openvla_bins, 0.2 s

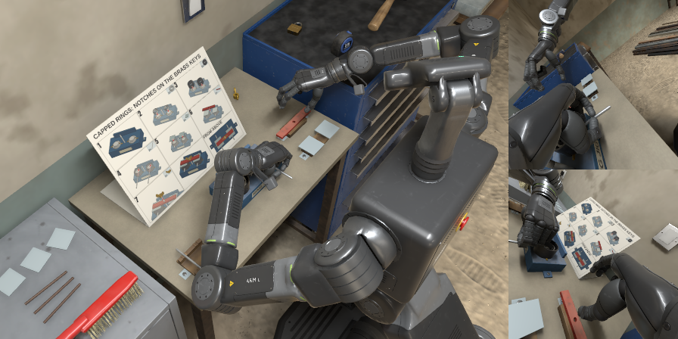R 118 -184 1466, -40 62 68, -90 -14 -41, 68, tips 15 5 125, 24 88 126, 6 89 125, -10 40 66, -22 39 60. L 74 6 1406, 23 46 86, -66 72 -21, 0, tips 18 -37 106, 19 -53 108, 7 -44 66, -10 -42 59, -21 -40 54. Base. Camera 1157, 0 -62 -78

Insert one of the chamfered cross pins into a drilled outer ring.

128 128 128 128 128 128 181 128 128 128 128 128 128 128 128 128 128 128 128 128 128 128 123 124 131 128 128 128 0 128 128 128 128 128 128 128 128 128 128 128 128 128 128 128 128 128 128
